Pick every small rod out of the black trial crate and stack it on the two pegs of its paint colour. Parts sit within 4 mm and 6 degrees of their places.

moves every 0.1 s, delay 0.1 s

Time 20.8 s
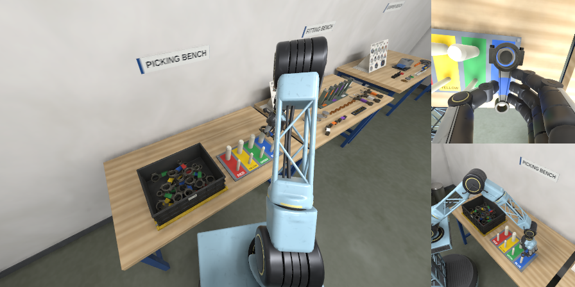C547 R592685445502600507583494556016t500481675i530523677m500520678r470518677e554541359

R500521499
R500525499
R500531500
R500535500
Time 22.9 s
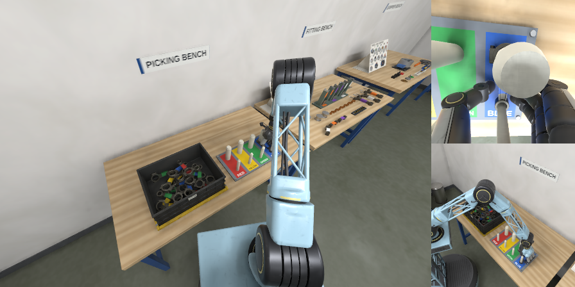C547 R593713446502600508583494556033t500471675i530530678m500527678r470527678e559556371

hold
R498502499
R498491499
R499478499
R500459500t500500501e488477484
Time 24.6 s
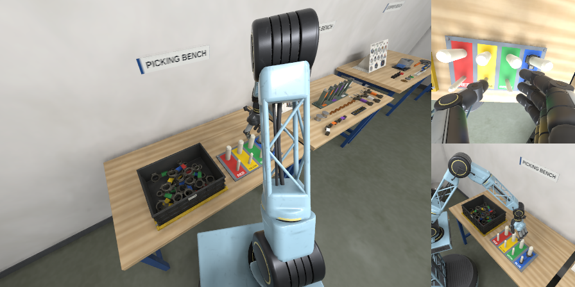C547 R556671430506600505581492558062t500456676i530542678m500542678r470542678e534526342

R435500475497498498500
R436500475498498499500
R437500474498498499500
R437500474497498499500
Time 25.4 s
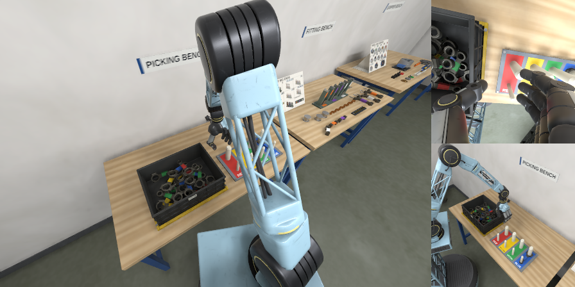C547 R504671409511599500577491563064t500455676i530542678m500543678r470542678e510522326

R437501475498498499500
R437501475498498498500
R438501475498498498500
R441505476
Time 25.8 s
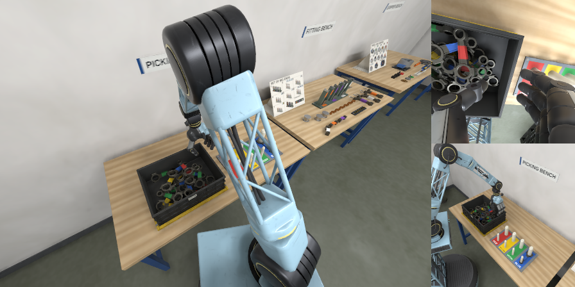C547 R478671398514599498575490565064t500455676i530542678m500543678r470542678e498523320

R446510478498499499500
R456515482
R466516487
R482511493
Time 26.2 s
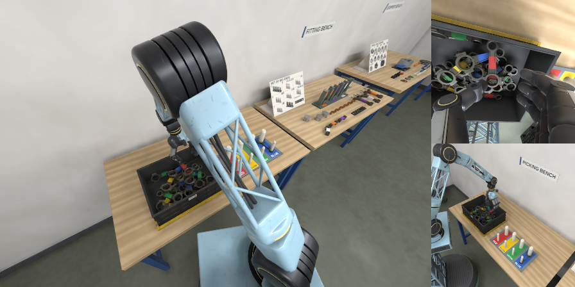C547 R458675390516599497574490566064t500455676i530542678m500543678r470542678e488528317

R494504497
hold
hold
hold
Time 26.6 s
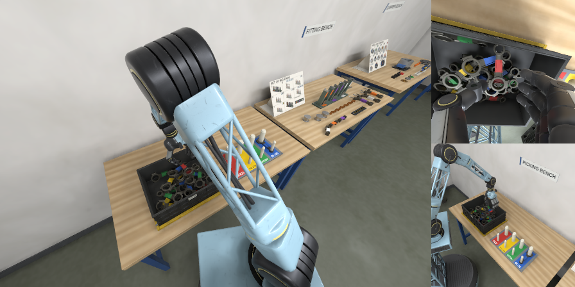C547 R455677388516599497574491566064t500455676i530542678m500543678r470542678e484529317

R499506500499497502500t500502500i500498500m500498500r500498500
R499513500497494503500t500505500i500495500m500495500r500494500
R499517501496492503500t500509500i500491500m500491500r500491500
R499517501495491504500t500511500i500489500m500489500r500489500
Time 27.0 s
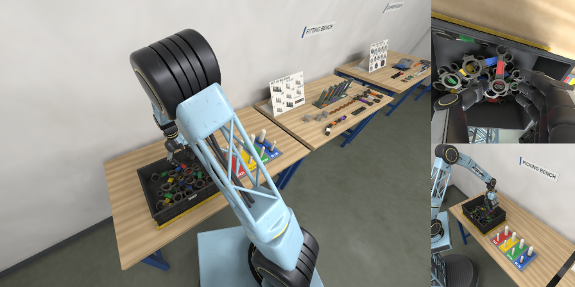C547 R454681388513599495571494571059t500458676i530540678m500540678r470539678e485530319

R499517500495491504500t500504499i500498499m500498499r500498499
R499517501496492504500t500513497i500494499m500493499r500493499
R499518501496493503500t500502500i500498500m500497500r500497500
R499518500496494503500t500503500i500499500m500498500r500498500
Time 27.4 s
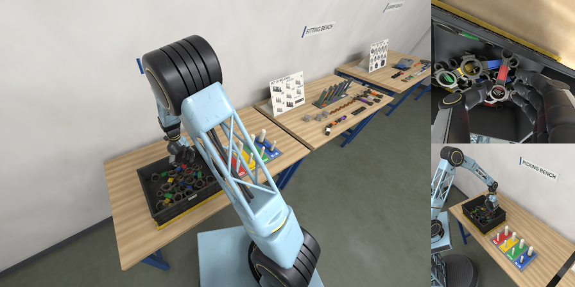C547 R453688388509599490562502579040t500468675i530532677m500532678r470531678e486534326

R500517500497495502500t500510498i500494499m500494499r500494499
R501517499498497501500t500499500i500501500m500500501r500500501
R501517498t500498501i500500501m500500501r500501501
R502515499500499501500i500501501
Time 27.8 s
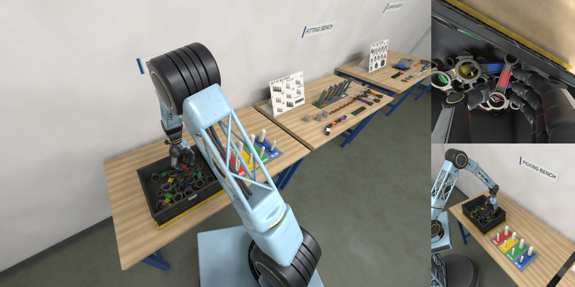C547 R453695388508599486556507582033t500472674i530529677m500528678r470528678e486538332

R502510499m500501500r500501500
hold
hold
hold
Rt500499500
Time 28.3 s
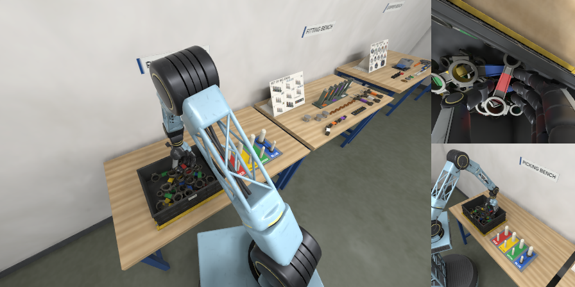C547 R454699388508599487556507583038t500469676i530530678m500530678r470530678e485540334

Rt500498500
hold
R500500500
Rt500500501i500498500m500498500r500497500
Rt500504501i500495500m500494500r500494500
Rt500504500
R500500500t500505500i500495500m500494500r500494500
Rt500506500i500501500m500494500r500494500
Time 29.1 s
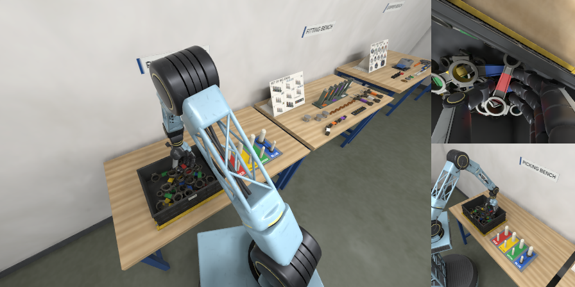C547 R454699388508599487556507583030t500472676i530527678m500525678r470524678e485540334

Ri500501500m500494500r500494500
Rt500500499m500494500r500494500
Rt500499500m500499500r500494500
Rr500494499
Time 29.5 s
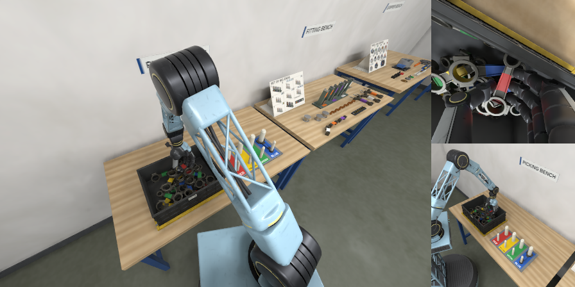C547 R454699388508599487556507583023t500474676i530528678m500520679r470518679e485540334

Rt500501499i500499499m500497499r500499499
Rt500511496i500494498m500492497r500496498
Rt500521492i500489497m500487496r500491496
Rt500527489i500486496m500484494r500487495
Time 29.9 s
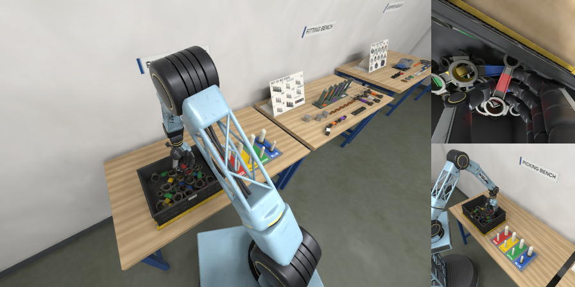C547 R454699388508599487556507583021t500475675i530526678m500519678r470515678e485540334

hold
Ri500487496m500484494r500486495
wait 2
R500492500
R500483500
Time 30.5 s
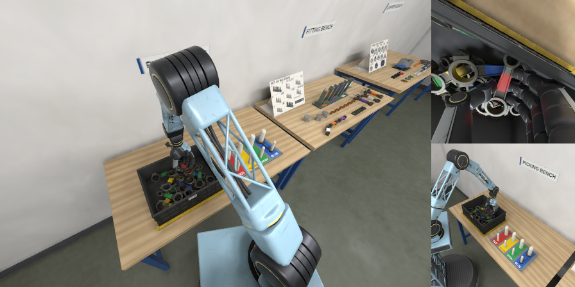C547 R454699388508599487556507583019t500477675i530525677m500519678r470515678e485540334

R500473499
R501466497501500501500
R500459495503500501500
R500456492503500502500
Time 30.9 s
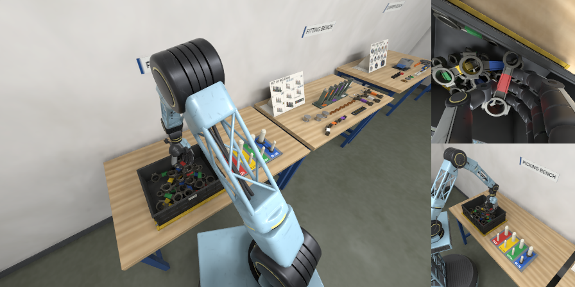C547 R454689387507599487556507583019t500477675i530525677m500519678r470515678e488534329

R499462493503500502500
R500472496
R500485498
R500494499500500500500
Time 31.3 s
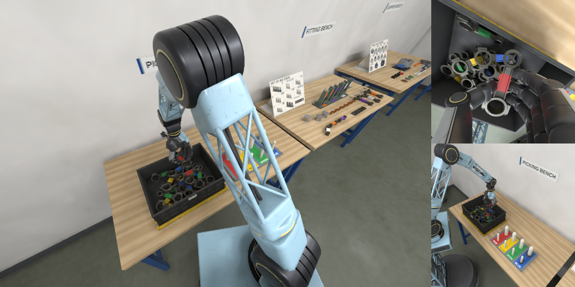C547 R453674385504600492556504583019t500477675i530525677m500519678r470515678e495525320

hold
hold
hold
R511498504500491500500
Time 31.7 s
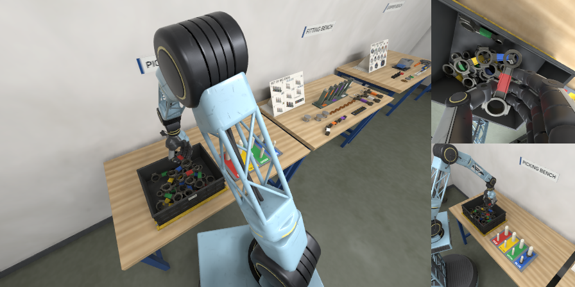C547 R453673385504600492556504583019t500477675i530525677m500519678r470515678e495524319

R523497507501480501500
R535496510501469502500
R539496510500462502500
R539497511500458502500
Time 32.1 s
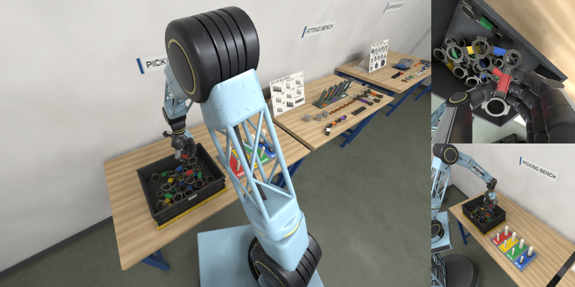C547 R461673387505600494533504594019t500477675i530525677m500519678r470515678e501522321

R537499511500457502500
R534500510500457502500
R532500510499457502500
R531500509499457501500
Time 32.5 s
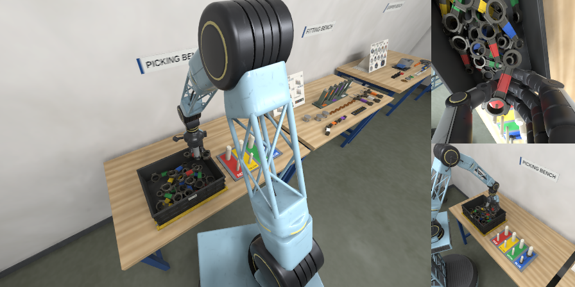C547 R476672392504600497473504596019t500477675i530525677m500519678r470515678e513520324

R531501509499457501500
R530500509499457501500
R531500509498457501500
R531501509498457500500
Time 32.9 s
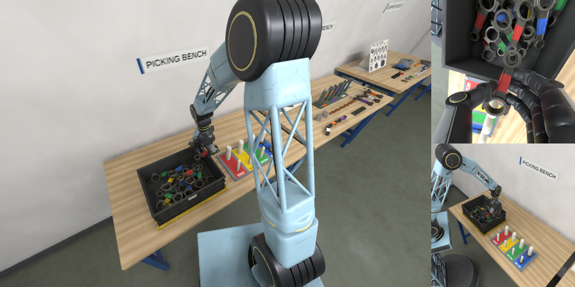C547 R489673396503600498422504563019t500477675i530525677m500519678r470515678e525519328

R530501509498457500500
R529501509499457500500
R531502509498458500500
R533503509498458500500
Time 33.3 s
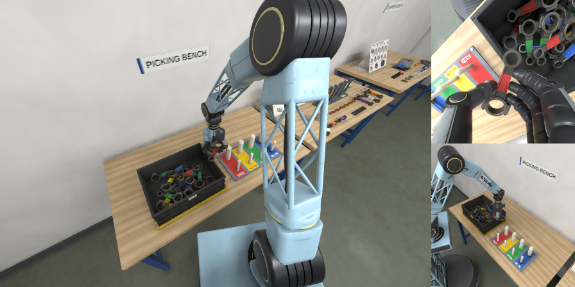C547 R501674400504600498400504506019t500477675i530525677m500519678r470515678e536519331

R537507511498457500500
R543511513499457500500
R543514513499465500500
R537515511500476500500t500523490r500485493
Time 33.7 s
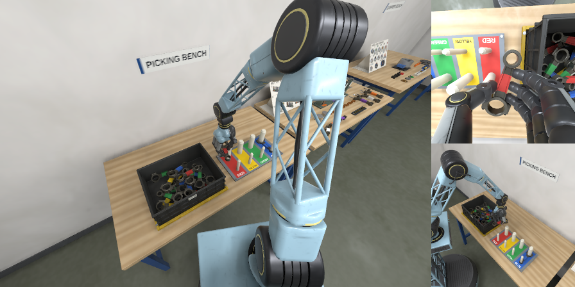C547 R516677404505600498415503447019t500477675i530525677m500519678r470515678e548521336

R523510507500486500500
R511504503
R502500501501499499500
R500499500
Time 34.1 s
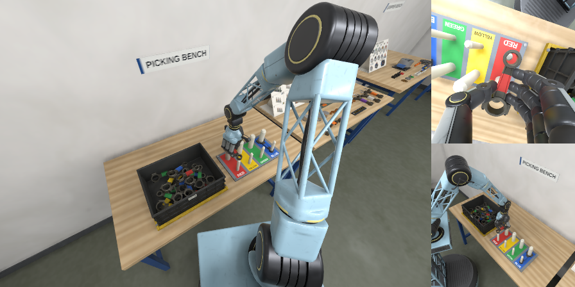C547 R527682407505600498430502428019t500477675i530525677m500519678r470515678e555524340

hold
R500499500500500500500
R500499500
hold
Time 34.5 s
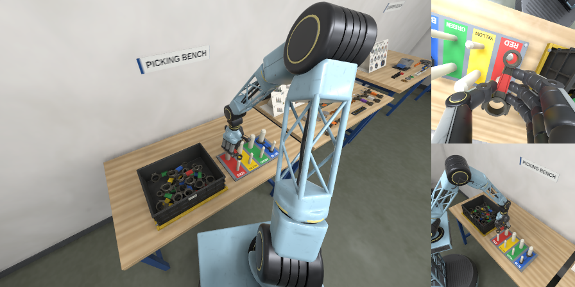C547 R527682408505600499430503429019t500477675i530525677m500519678r470515678e554524340

hold
R500502500500499498500
R500507501499498496500
R499512501499498496500
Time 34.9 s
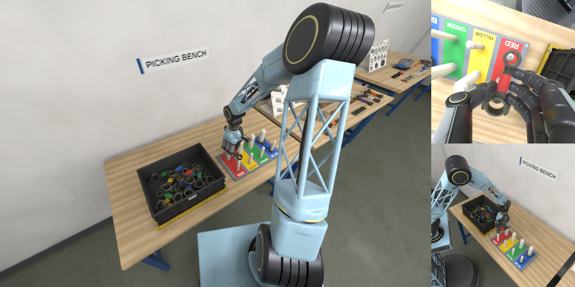C547 R527682408507600499431504428019t500477675i530525677m500519678r470515678e554524340

R500514501
R500518499
R500521499
R499527500
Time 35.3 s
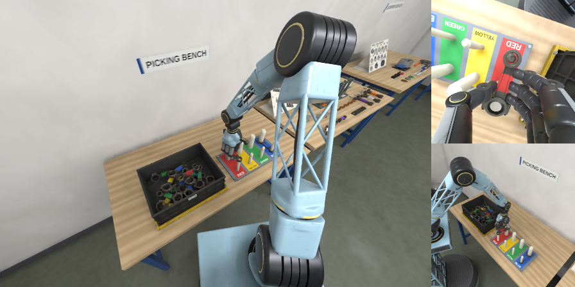C547 R527689408510600498432505427019t500477675i530525677m500519678r470515678e551528345

R500533500
R500536500
R500536500
R500530499
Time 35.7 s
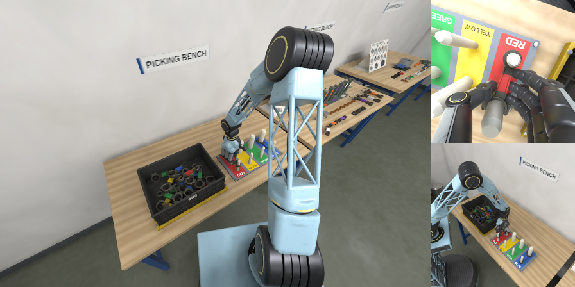C547 R527703408510599498432505427019t500477675i530525677m500519678r470515678e549535354

R500523499t500522491r500487495
R500514500t500511496i500494498m500492497r500493497
R500506500t500499500i500500501m500500501r500499500
Ri500501500m500501500r500501500
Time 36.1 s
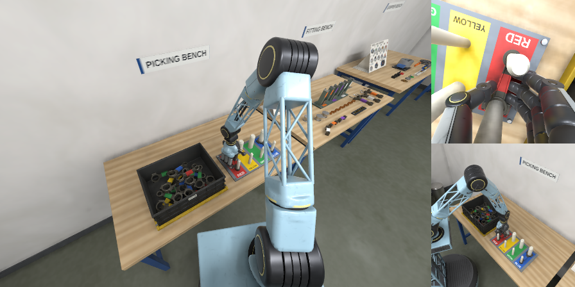C547 R527712408510600498432505427020t500476675i530525677m500519678r470515677e547541360

hold
Rt500500499i500501499m500501499r500502500
Rt500499500i500502500m500502500r500503501
Rt500495500i500505500m500506500r500508501
Rt500493500i500506500m500509499r500514500
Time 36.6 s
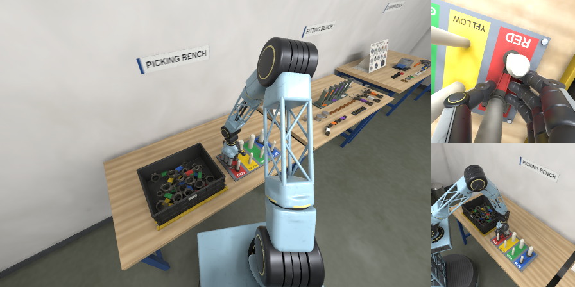C547 R527712408510600499432505427024t500474675i530527678m500521678r470516677e546541360

Ri500504500m500507499r500518500
Rt500498500i500501500r500517500
Ri500499500r500513501
Ri500498500
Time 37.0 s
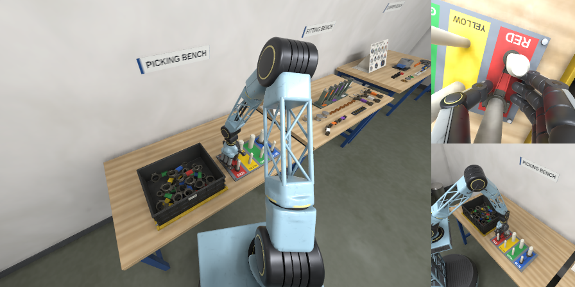C547 R527712408510600498432505427038t500468675i530532678m500529678r470530677e546541360

Ri500497501
Rr500504502
Ri500499500r500502502
R500494499
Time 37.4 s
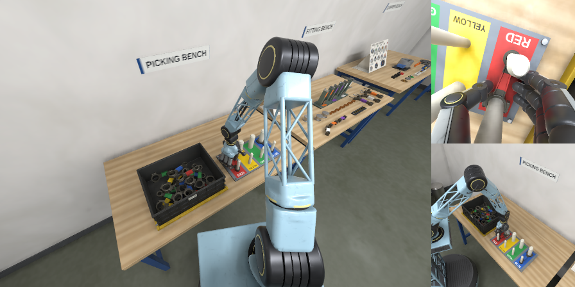C547 R527712408509600499432505427038t500468675i530530678m500529678r470534677e547541360

R500483499r500501502
R500467500r500497501e502480479
R500453500r500494499e506473471
R500446500
